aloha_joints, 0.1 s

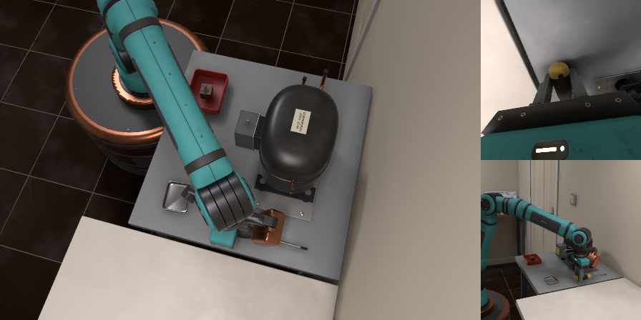R joints 25 16 92 0 73 -48, 736 -310 15, -1 0 -100, -40 92 0, 33. Camera 876 -419 864, -24 27 -93, 79 61 -3
[0.429, 0.271, 1.598, -0.005, 1.274, -0.837, 0.30]

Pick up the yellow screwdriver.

[0.429, 0.265, 1.572, -0.004, 1.305, -0.838, 0.21]
